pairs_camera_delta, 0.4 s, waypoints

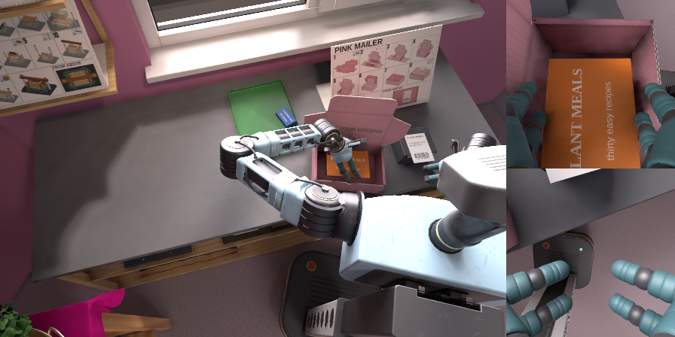R 604 43 1118, 1 42 91, 99 9 -5, 34, tips 19 -25 109, 19 25 110, -19 25 110, -19 -25 110. L 347 -25 1208, 58 38 72, -9 91 -41, 107, tips 18 62 132, 19 -62 131, -19 -58 134, -19 58 134. Base. Camera 1956, -1 -42 -91

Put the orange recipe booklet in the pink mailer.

R: position x=+0 y=+0 z=+0 thumb thumb_x=+0 thumb_y=-1 thumb_z=+0 index index_x=+0 index_y=+1 index_z=+0 middle middle_x=+0 middle_y=+0 middle_z=+0 ring ring_x=+0 ring_y=+0 ring_z=+0 | L: position x=-71 y=-5 z=-44 rotation rx=-0.4 ry=-3.1 rz=-6.3 grip=-11 thumb thumb_x=+0 thumb_y=-7 thumb_z=+0 index index_x=+0 index_y=+11 index_z=+1 middle middle_x=+0 middle_y=+2 middle_z=+0 ring ring_x=+0 ring_y=-2 ring_z=+0 | base forward=+0 left=+0 turn_left=+0.0
